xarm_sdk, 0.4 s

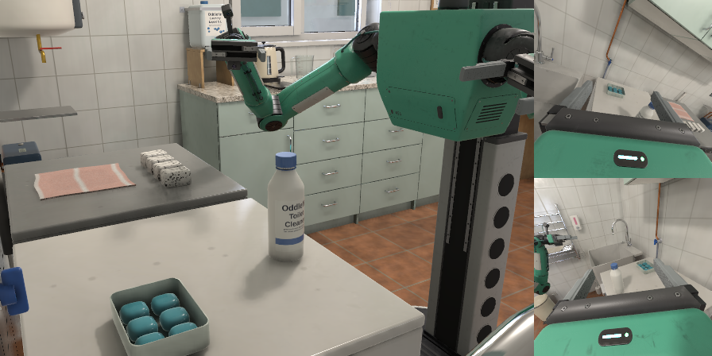R 574 -140 355, 37 93 -7, 93 -37 5, 110. L 439 437 337, 98 -19 -7, -17 -95 25, 110. Camera 1055 898 437, -45 -84 -31, -88 48 -1
right.set_servo_cartesian([573.5, -140.0, 354.5, 144.4, -85.0, 103.9])
right.set_gripper_position(850)
left.set_servo_cartesian([439.2, 436.7, 337.3, 105.6, -74.8, 63.7])
left.set_gripper_position(850)

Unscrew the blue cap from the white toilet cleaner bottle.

right.set_servo_cartesian([573.6, -137.7, 350.9, 144.4, -85.0, 103.9])
left.set_servo_cartesian([444.6, 434.4, 337.0, 113.9, -75.1, 55.7])
left.set_gripper_position(493)
